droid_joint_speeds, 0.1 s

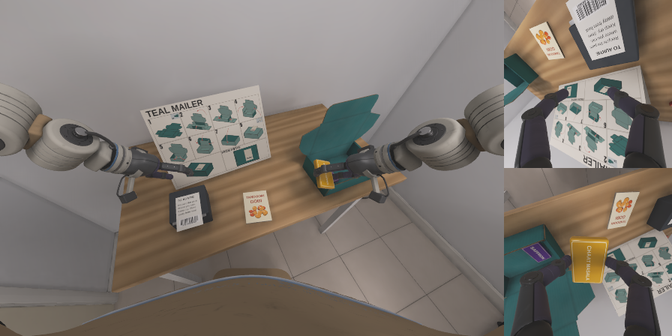R joints 106 60 -105 134 -54 -9 68, 375 -216 1042, 35 40 -85, -13 92 38, 49, tips 0 -32 146, 0 33 146. L joints 104 60 -103 134 -55 -10 69, 375 212 1042, 36 -40 -84, 13 92 -38, 60, tips 0 39 146, 0 -39 147. Torso joints 572. Base. Head 0 52. Camera 92 0 1434, 62 0 -79, 0 -100 0

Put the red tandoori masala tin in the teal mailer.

[0.00, 0.00, 0.00, 0.00, 0.00, 0.00, 0.00, 0.73, 0.000, 0.000, 0.000, 0.000, 0.000, 0.000, 0.00, 0.00, 0.00, 0.00, 0.00, 0.00, 0.00, 0.48, 0.000, 0.038, 0.000, 0.000, -0.029, -0.001, 0.000, 0.000, 0.000, 0.00, 0.00, 0.00]
